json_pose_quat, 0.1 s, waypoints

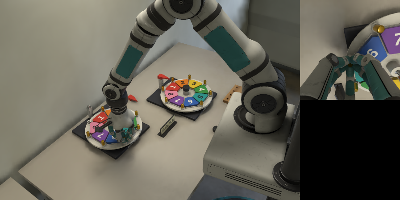R 526 90 70, 0 0 -100, 27 -96 0, 6, tips 0 -11 146, 11 -3 146, 6 9 146, -6 9 146, -10 -3 146. Base. Camera 13 726 912, 40 -67 -63, -89 -46 -7
{"arm": {"position": [0.526, 0.090, 0.070], "rotation": [0.001, 0.991, 0.134, 0.002], "gripper": 0.006, "thumb": [0.000, -0.011, 0.146], "index": [0.011, -0.003, 0.146], "middle": [0.006, 0.009, 0.146], "ring": [-0.006, 0.009, 0.146], "little": [-0.010, -0.003, 0.146]}, "base": [0.000, 0.000, 0.000]}

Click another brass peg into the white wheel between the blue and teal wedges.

{"arm": {"position": [0.525, 0.090, 0.069], "rotation": [0.002, 0.990, 0.138, 0.001], "gripper": 0.000, "thumb": [0.000, -0.005, 0.143], "index": [0.002, 0.000, 0.141], "middle": [0.000, 0.001, 0.141], "ring": [0.000, 0.001, 0.141], "little": [-0.001, 0.000, 0.141]}}
